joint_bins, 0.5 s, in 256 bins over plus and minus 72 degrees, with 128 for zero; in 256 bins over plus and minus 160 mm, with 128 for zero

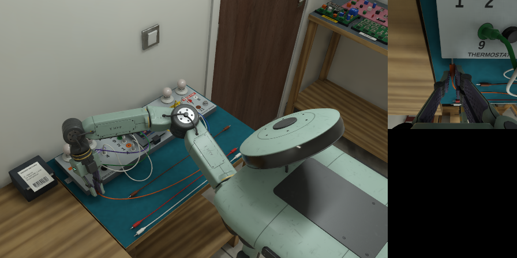R joints 16 110 -92 80 -54 99 65, 674 246 911, -31 0 -95, 1 -100 0, 12. Torso joints 583. Base. Camera -166 676 2112, 48 -52 -70, -70 -71 5

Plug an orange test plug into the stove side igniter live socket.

134 131 136 143 110 119 137 19 129 128 128 128
